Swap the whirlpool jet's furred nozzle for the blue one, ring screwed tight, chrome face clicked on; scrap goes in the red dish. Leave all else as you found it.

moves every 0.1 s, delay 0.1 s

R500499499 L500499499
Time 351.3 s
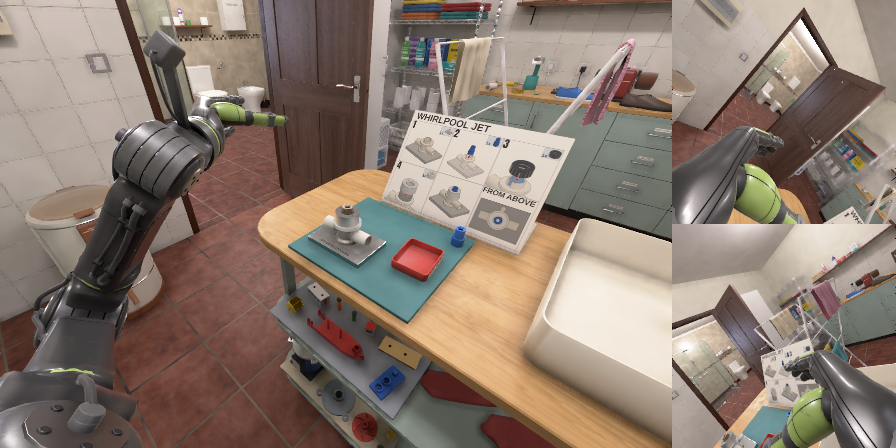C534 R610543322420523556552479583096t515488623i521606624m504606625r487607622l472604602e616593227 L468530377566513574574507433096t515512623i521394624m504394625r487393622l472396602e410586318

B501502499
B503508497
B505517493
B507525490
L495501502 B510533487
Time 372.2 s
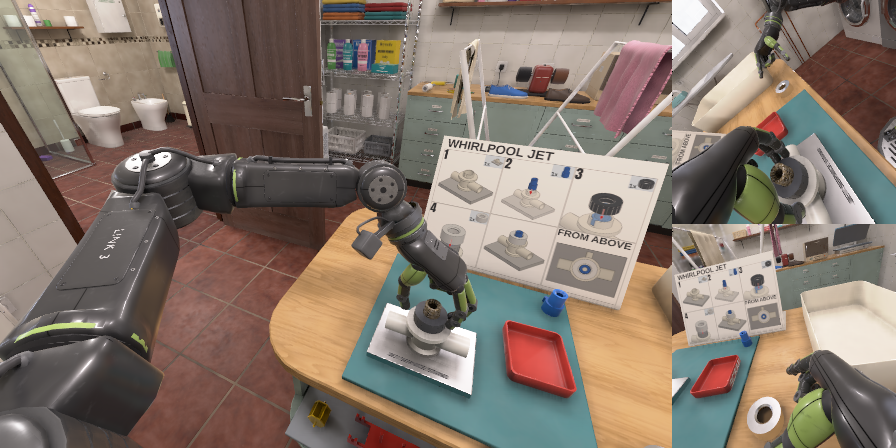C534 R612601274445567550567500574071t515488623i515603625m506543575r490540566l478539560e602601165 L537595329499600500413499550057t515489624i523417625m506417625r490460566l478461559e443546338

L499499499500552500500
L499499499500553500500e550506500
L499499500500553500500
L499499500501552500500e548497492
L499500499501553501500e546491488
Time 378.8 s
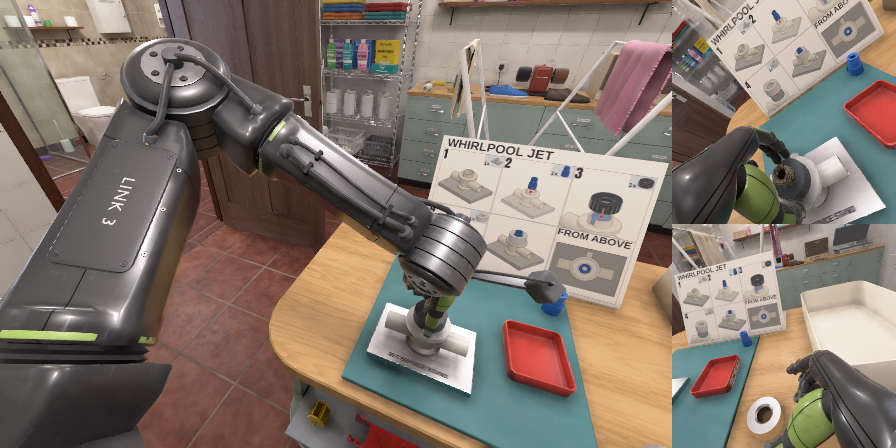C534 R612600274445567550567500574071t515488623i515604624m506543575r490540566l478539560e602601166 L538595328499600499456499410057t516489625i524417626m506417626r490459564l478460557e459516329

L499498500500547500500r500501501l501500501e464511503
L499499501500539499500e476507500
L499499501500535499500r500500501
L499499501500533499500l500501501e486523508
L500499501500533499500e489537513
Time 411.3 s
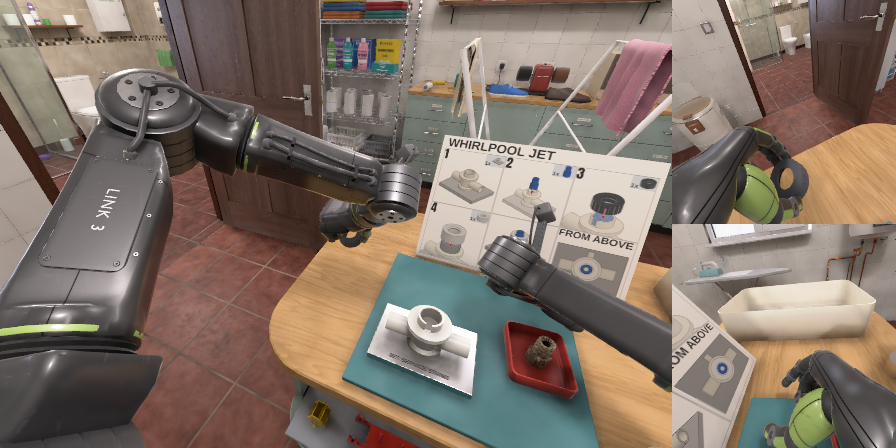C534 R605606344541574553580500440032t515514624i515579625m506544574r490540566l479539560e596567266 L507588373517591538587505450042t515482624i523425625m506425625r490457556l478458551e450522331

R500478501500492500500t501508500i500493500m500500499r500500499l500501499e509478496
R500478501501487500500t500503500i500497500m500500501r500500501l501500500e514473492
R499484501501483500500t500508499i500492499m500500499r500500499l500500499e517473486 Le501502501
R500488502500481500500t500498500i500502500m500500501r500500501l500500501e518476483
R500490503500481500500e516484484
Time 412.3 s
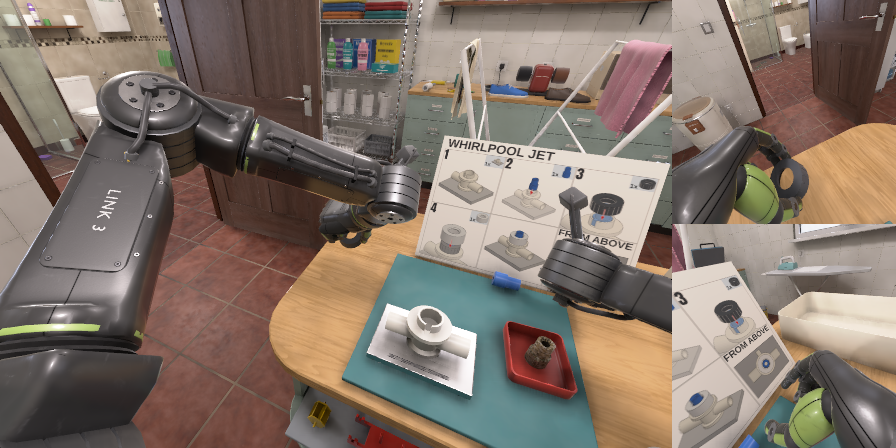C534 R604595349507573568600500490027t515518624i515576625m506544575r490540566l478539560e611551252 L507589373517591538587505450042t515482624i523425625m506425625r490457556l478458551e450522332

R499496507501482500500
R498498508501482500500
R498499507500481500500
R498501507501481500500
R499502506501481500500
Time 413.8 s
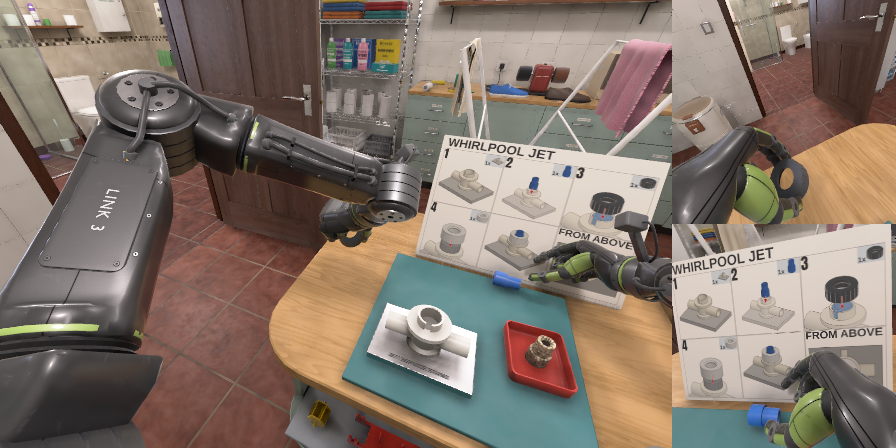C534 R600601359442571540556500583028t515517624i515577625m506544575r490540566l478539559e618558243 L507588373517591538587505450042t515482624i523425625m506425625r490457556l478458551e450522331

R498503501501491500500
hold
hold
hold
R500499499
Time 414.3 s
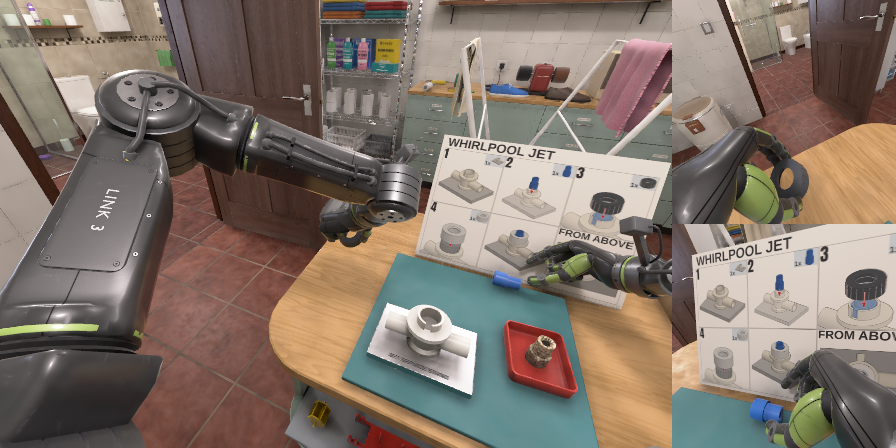C534 R599603360436571531544500590028t515517624i515577625m506544575r490540566l478539559e615565246 L507588373517591538587505450042t515482624i523425625m506425625r490457556l478458551e450522331

R499502500t500502500i500498500
R497510501t500507499i500493499m500500498r500500499l501500499
R495517503t500502500i500498500m500500499r500500499l501500500
R494519504t500507499i500493499m500500499r500500499l500500499
R493518504t500499501i500501501m500500501r500500501l500500501
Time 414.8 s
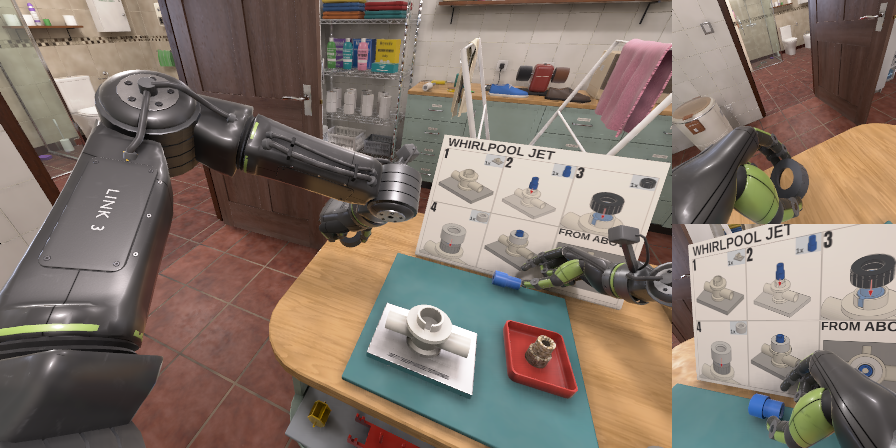C534 R598608361436571531544500590022t515521624i515573625m506544573r490540565l479539559e614567247 L507588373517591538587505450042t515482624i523425625m506425625r490457556l478458551e450522331

R493515503r500500501
R494510501t499502500i499497500
R497504500499501500500t500505500i500494500
Rt500505500i500494500
R500498499500500500500t500504500i500495500
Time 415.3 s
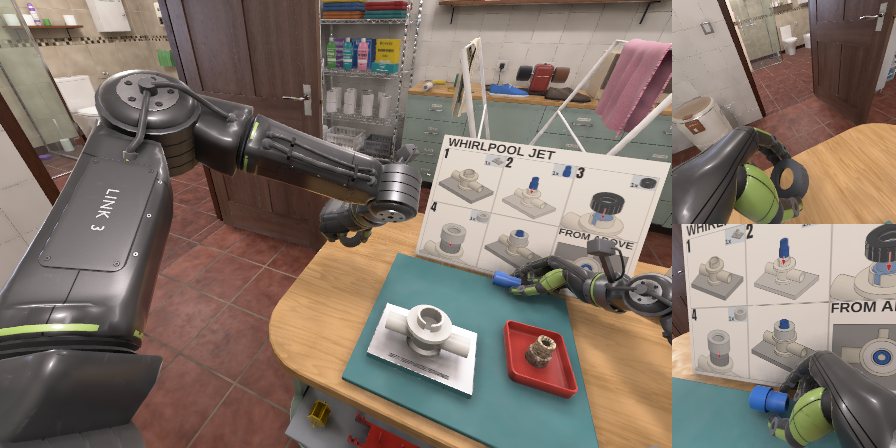C534 R595615362437571531545501589015t515525624i515568626m506543574r490540566l479539560e612571249 L507588373517591538587505450042t515482624i523425625m506425625r490457556l478458551e450522331

Rt500504500i500494500
Rt500504500i500494500
Rt500502499i500496499
Rt500509498i501491497m500500498r500500498l500500498
Rt501515496i502485495m500500497r500500497
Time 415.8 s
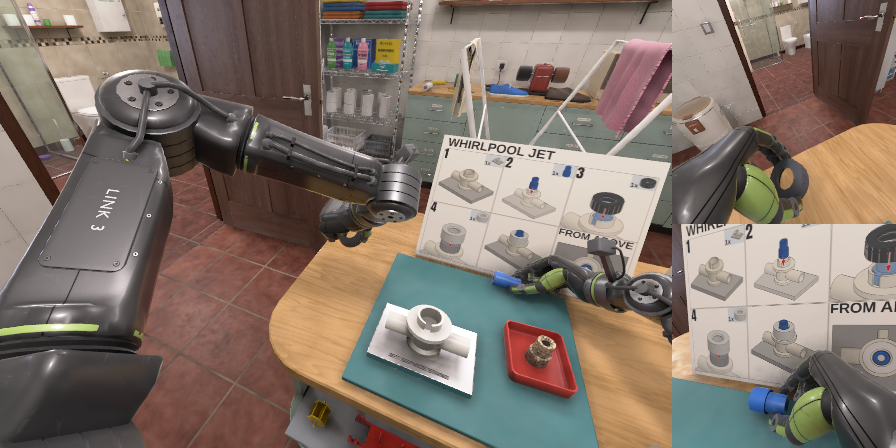C534 R595614362436571531545501589011t515527624i515563626m506544574r490540566l479539560e612571250 L507588373517591538587505450042t515482624i523425625m506425625r490457556l478458551e450522331

Rt502518495i503484495m500500497r500500497l501500497
Rt502519494i503483494m500500497r500500497
R499494499m500500497r500500497l501501497
R499485498m500500497r500500497
R499476497500501499500t502518495m500500497r500500497l500500498
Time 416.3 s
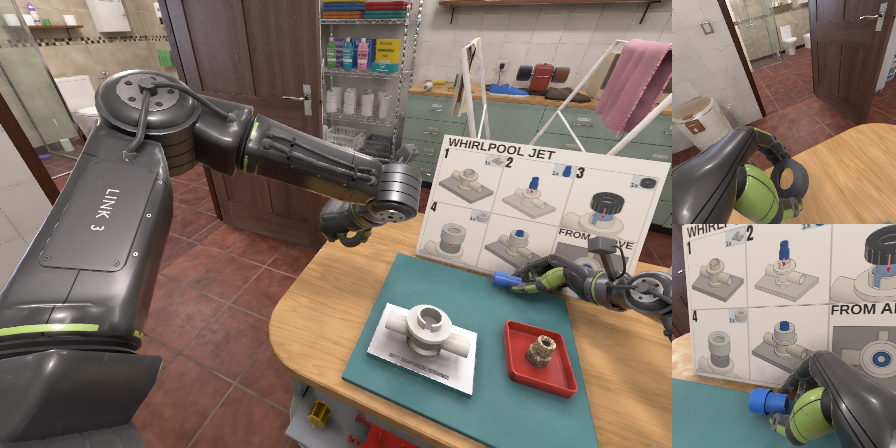C534 R595613362436571531545501589009t515529624i516562625m507544569r490540561l479540555e612570250 L507588373517591538587505450042t515482624i523425625m506425625r490457556l478458551e450522331

R498472496499503498500m500500497r500500497l500500498
R496471493497505497500
R492475488494509495500m500500497r500501498l500501498
R491479485492513493500e502451494
R490482483492514493500e497452497
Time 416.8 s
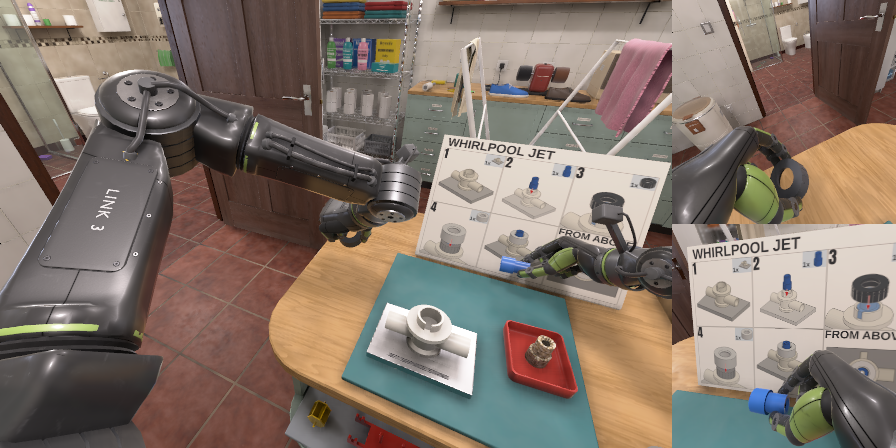C534 R593600359445577533554503584010t515529624i516562625m507544565r490541558l479541552e615556246 L507588373517591538587505450042t515482624i523425625m506425625r490457556l478458551e450522331

R491483483492514493500t503518494m500501498r499501499l500501499e494461499
R491484484491515493500
R491484485491515493500
R491484485491514493500t502518495r500501499
R490485484491514493500
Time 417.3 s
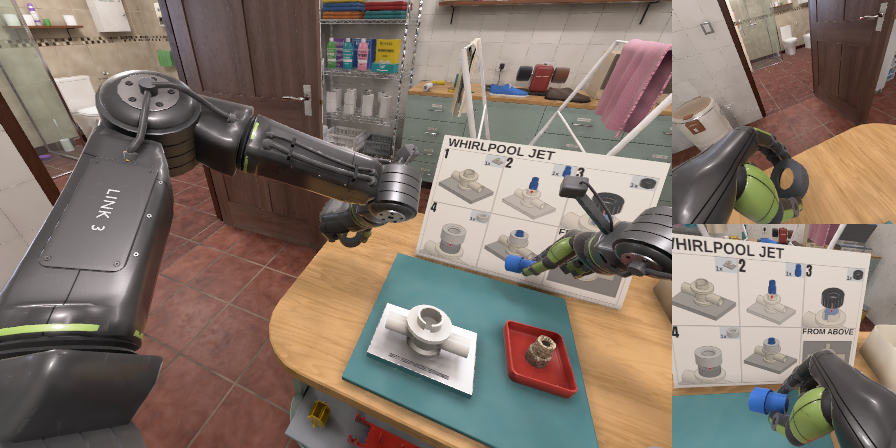C534 R590592350467588533576505565010t515529624i516562625m507545562r490542557l478542551e612534246 L507588373517591538587505450042t515482624i523425625m506425625r490457556l478458551e450522331

R489487483490515494500
R489488483490515494500
R489490483489514495500
R490491483489514496500
R490492482489514497500
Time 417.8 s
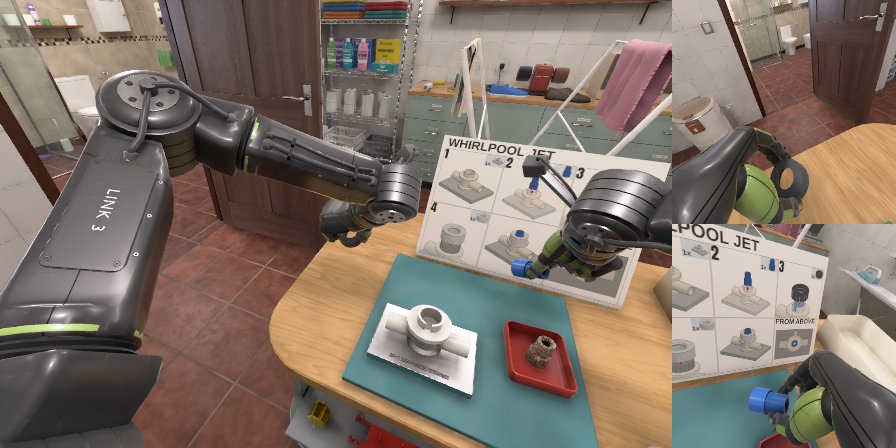C534 R586586341486596523591504541010t515529624i516562625m507545562r490542556l478542551e604523250 L507588373517591538587505450042t515482624i523425625m506425625r490457556l478458551e450522331

R489493481489515497500
R489495481488515498500
R490496481488514499500
R490498481488514499500
R491499481488514499500
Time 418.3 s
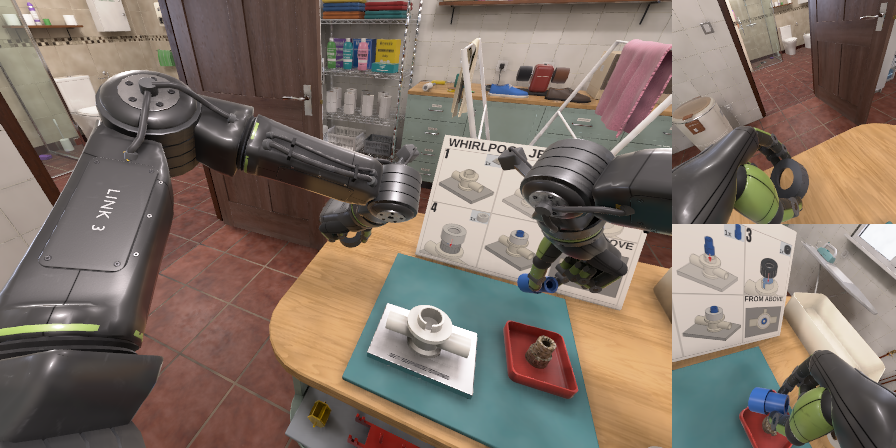C534 R582583331495600505599505513010t515529624i516562625m507545562r490542556l478542551e594518256 L507588373517591538587505450042t515482624i523425625m506425625r490457556l478458551e450522331

R491500481488514500500
R491501480488514501500
R491502480488514501500
R492503481489514501500
R493504482489514502500
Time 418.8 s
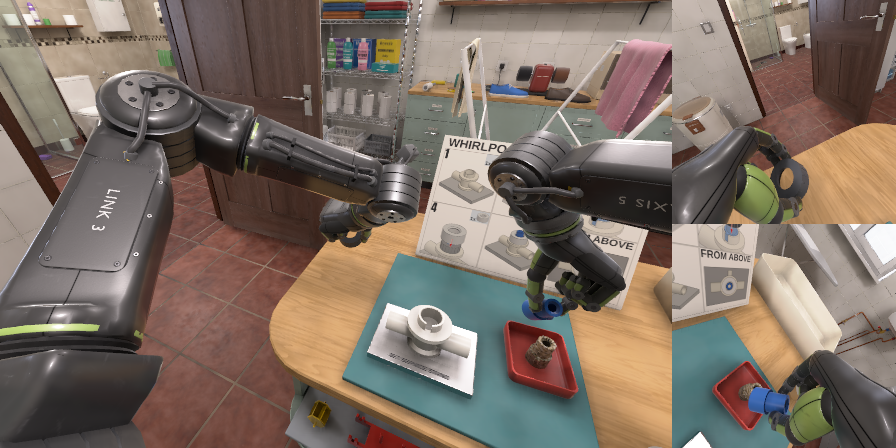C534 R576583320493599484599504485010t515529624i516562625m507545562r490542556l478542551e587519262 L507588373517591538587505450042t515482624i523425625m506425625r490457556l478458551e450522331

R493505481489515503500
R494506481489515504500
R494507482489514504500e497508506
R494509482490514505500e496505505
R494510482490514505500e496503503
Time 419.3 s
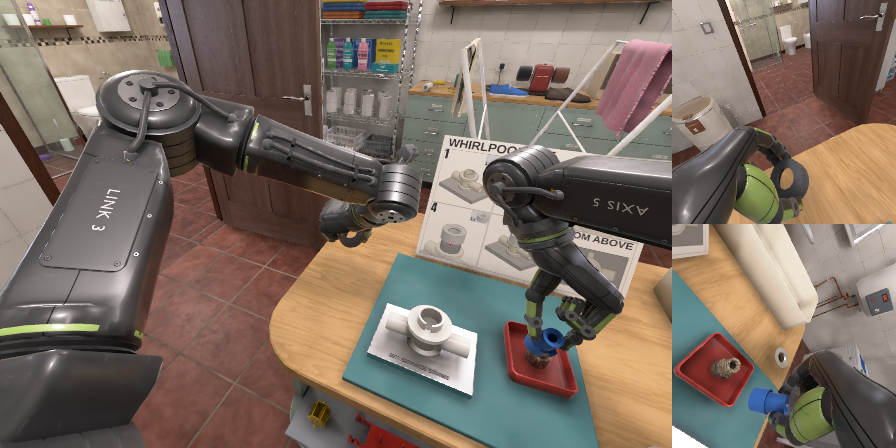C534 R572587309481593468590504457010t515529624i516562625m507545562r490542556l478542551e585523266 L507588373517591538587505450042t515482624i523425625m506425625r490457556l478458551e450522331

R495511483490514506500e498504502
R496511483491514507500e502506502
R496512483491514507500e504508502
R496513483491514507500e507510501 Lm500519495
R495513483491514507500e510513500
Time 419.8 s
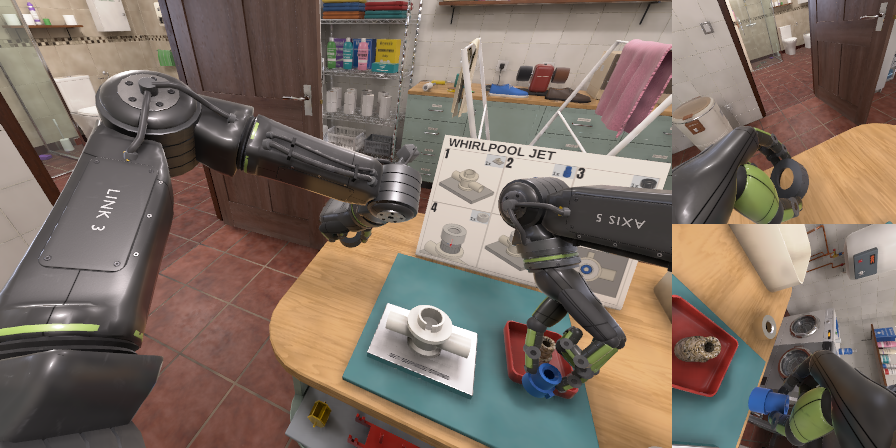C534 R568594300461583460575504434010t515529624i516562625m507545562r490542556l478542551e585525267 L507588373517591538587505450042t515482624i523425625m506425625r490457556l478458551e450522331

R495515483491514507500t503519494r500501500e512515499
R496519484492513506500e514519499
R497520487494510505500e516524498
R498520492496506503500e512525500
R500516496e505516501
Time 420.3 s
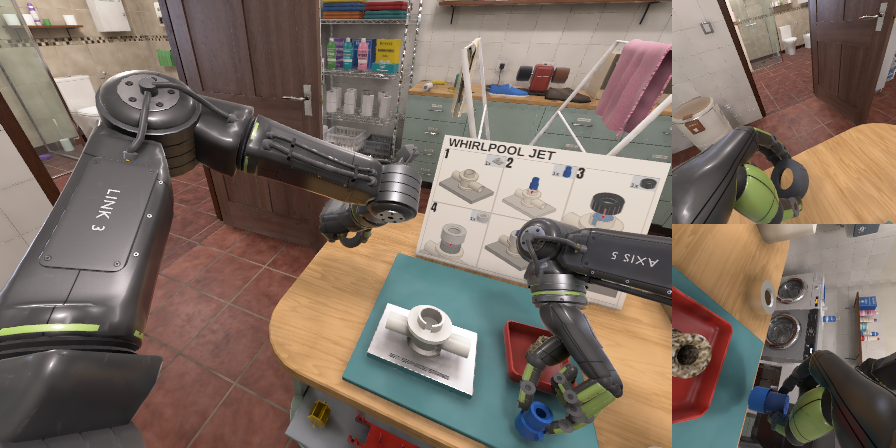C534 R565603293443572460558500418010t516529624i516562625m507545562r490543556l478542551e592534266 L507588373517591538587505450042t514482624i523425625m506425626r490457556l478458551e450522331

R500507498500501501500
hold
hold
hold
R501501499
R501503499
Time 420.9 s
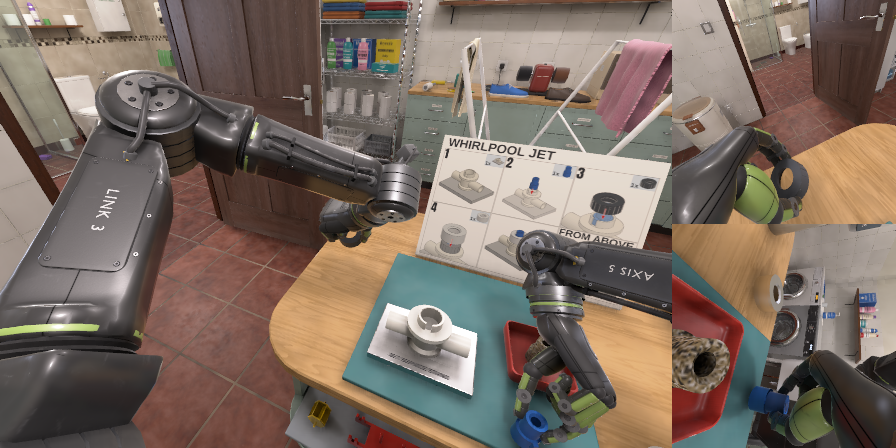C534 R565606292441571460556500417010t516529624i516562625m507545562r490543556l478542551e594538266 L507588373517591538587505450042t514482624i523425625m506425626r490457556l478458551e450522331

R500503499
R500503499
R500504498
R500504498
R500498498
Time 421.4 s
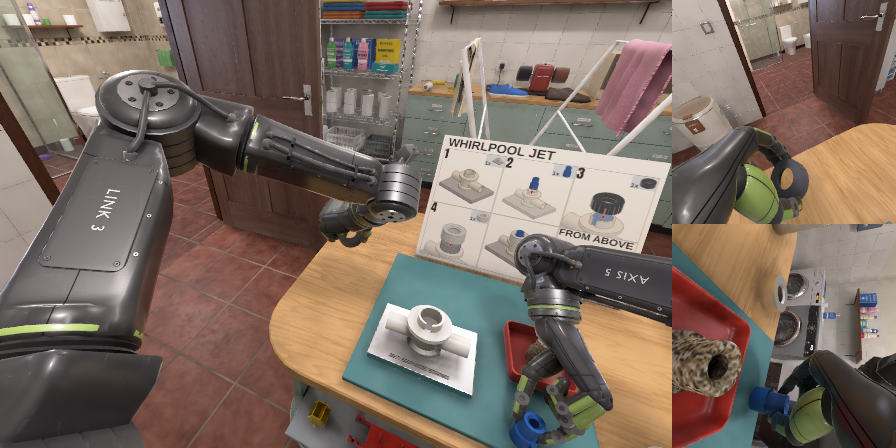C534 R565608293442571460556500417010t516529624i515562625m507545562r490543556l478542551e594540267 L507588373517591538587505450042t514482624i523425625m506425626r490457556l478458551e450522331

hold
hold
Lm500520493
R500499499
hold
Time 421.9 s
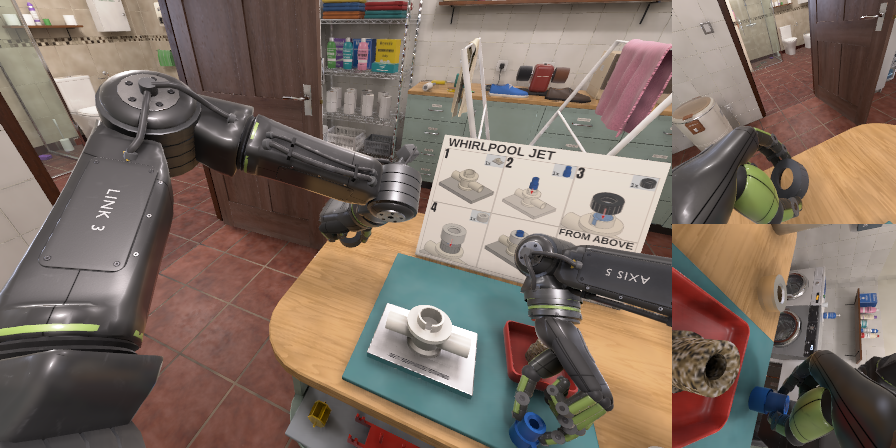C534 R565608292442571460556500417010t516528624i516562625m507545562r490543556l478542551e594539267 L507588373517591538587505450042t514482624i523425625m506425626r490457556l478458551e450522331

Rt501510498i501491498
Rt500501500i500499500
Rt500498500i500502500
Rt500496500i500503500
R500499498501499500500t500492500i500510500m500500502r500499502l500499501
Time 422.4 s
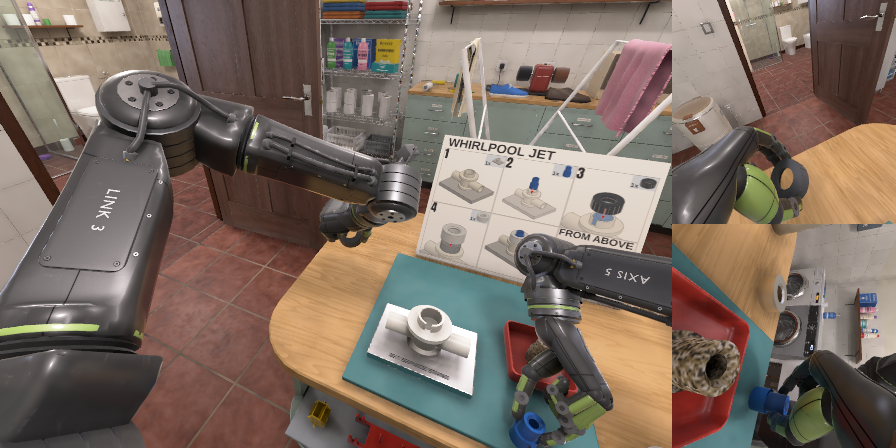C534 R565608293442571460556500417013t516527625i515564626m507545562r490543556l478542551e594539267 L507588373517591538587505450042t514482624i523425625m506425626r490457556l478458551e450522331

Rt500486500i500516500m500499505r500498503l500498504
R501494499501499499500t500490500i500512500m500500507r500497504l500499503
R500485499502497498500m500500506r500499506l501499505
R500481499504493497500m500500506
R500485499506488496500t499500500m500499505r500500504l501499504
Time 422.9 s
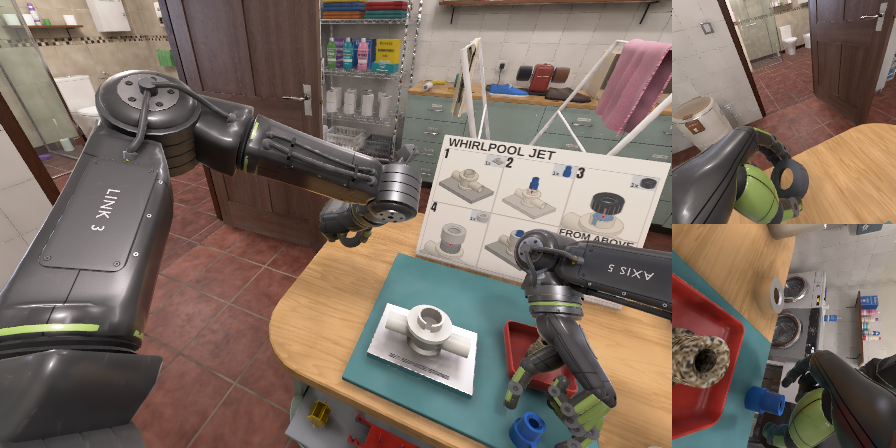C534 R565605292444572460559501419033t516514625i515579626m507545569r490540561l478540555e594537266 L507588373517591538587505450042t514482624i523425625m506425626r490457556l478458551e450522331

R499491499508485495500l500500502
R500496499509484494500r500500502l500500502
R500498499509484494500
R500498499509485494500
R500497498509485494500e493484497
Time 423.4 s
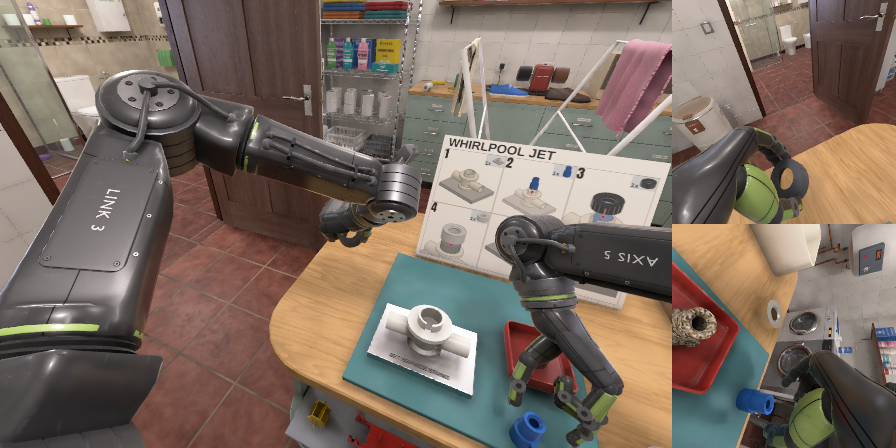C534 R566602293462583459578505438033t515514625i515579626m507543574r490540566l479539560e591528264 L507588373517591538587505450042t514482624i523425625m506425626r490457556l478458551e450522331

R500498498509484495500
R500498498509484495500
R501498498509485496500
R501498498509485497500
R501498498510484498500
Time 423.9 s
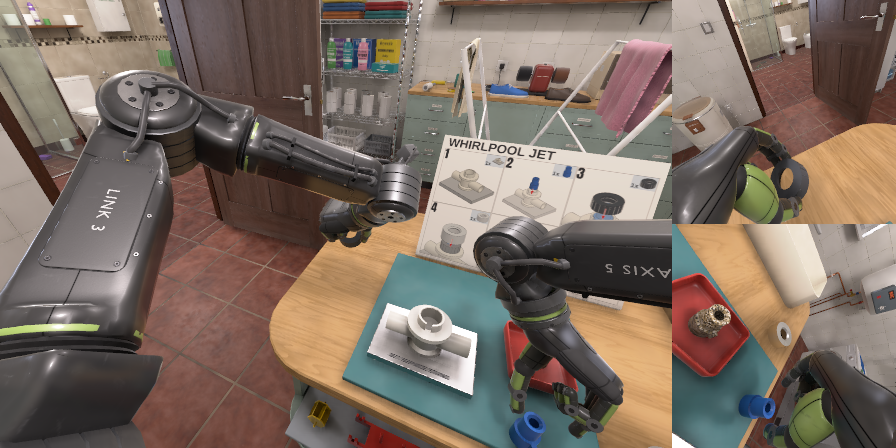C534 R567601293482592466594505465033t515514625i515579626m507543574r490540566l479539560e589520262 L507588373517591538587505450042t514482624i523425625m506425626r490457556l478458551e451522331

R501498498510484498500
R501499497510485499500e509494489
R501499497510485500500e515499488
R502498498510485501500
R503498498511485501500
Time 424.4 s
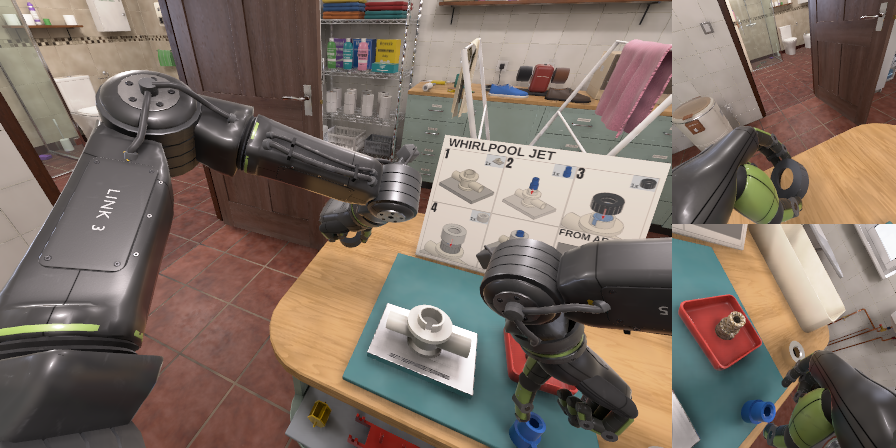C534 R568601293493598480600506496033t515514625i515579626m507543574r490540566l479539560e593516256 L507588373517591538587505450042t514482624i523425625m506425626r490457556l478458551e451522331

R502498497511484502500
R502499497510484503500
R502499498510485503500
R503499498510485503500
R503499498510485504500
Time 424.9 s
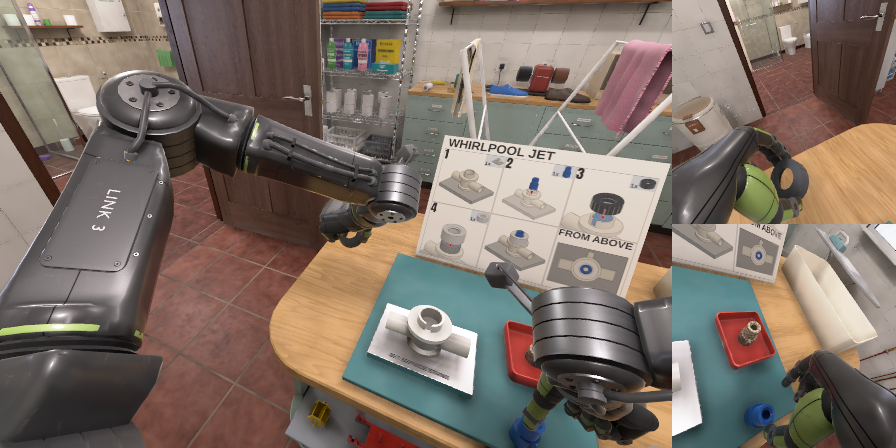C534 R569601293492600497596509527033t515514625i515579626m507543574r490540566l479539560e601514246 L507588373517591538587505450042t514482624i523425625m506425626r490457556l478458551e450522332

R503499497510485504500
R503499497510485504500
R503499498509485505500
R503499498509485505500
R503499498509485505500
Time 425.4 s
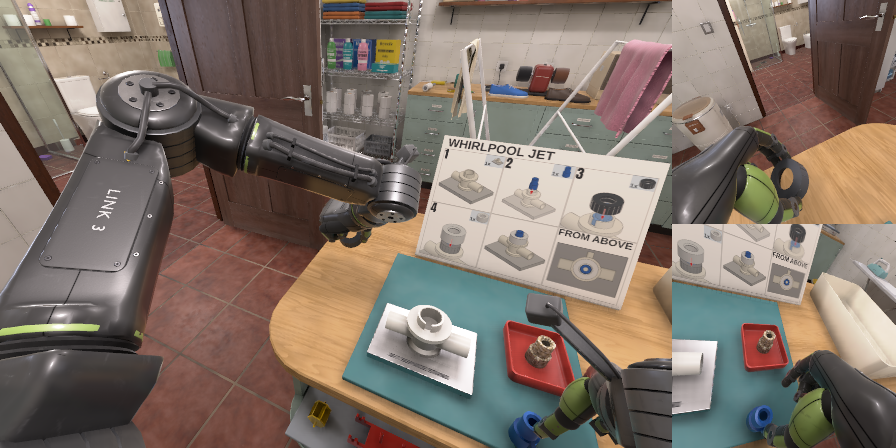C534 R570601293482598512583509555033t515514625i515579626m507543574r490540566l479539560e613518232 L507588373517591538587505450042t514482624i523425625m506425626r490457556l478458551e450522332

R503499498508484506500
R503499499508484507500
R504500499508484507500
R504500499507485507500e514529465
R503499500506485508500e511527467
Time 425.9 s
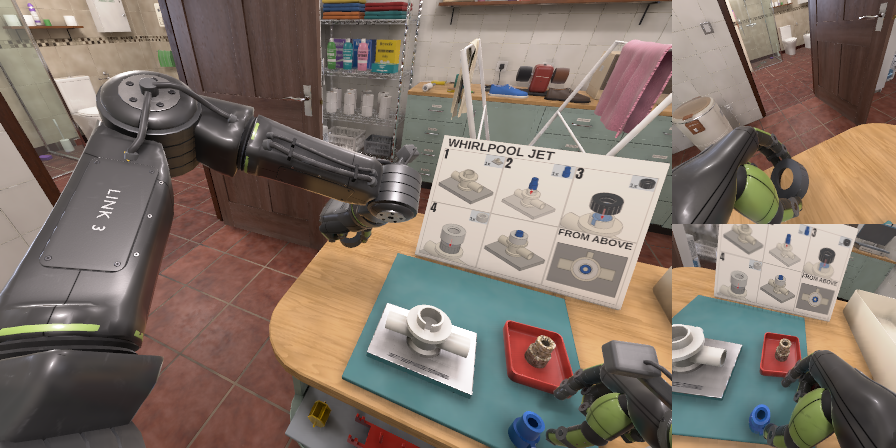C534 R571601293466592519561507579033t515514625i515579626m507543574r490540566l479539560e623529213 L507588373517591538587505450042t514482624i523425625m506425626r490457556l478458551e450522332

R503499500506484509500e507524470
R504500500505484509500e505520475
R504500500505485509500e503518481
R503499500505485509500e502514487
R503499501504485509500
